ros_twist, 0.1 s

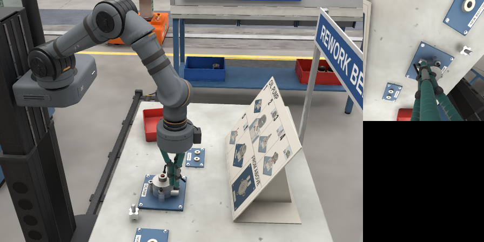R 501 -285 72, -2 0 -100, -36 -93 0, 2. Camera 600 -1120 794, -8 85 -52, 100 9 -1

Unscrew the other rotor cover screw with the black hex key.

twist: {linear: {x: 0.047, y: 0.042, z: 0.007}, angular: {x: 0.01, y: -0.01, z: -0.04}}
gripper: {position: 0.000}
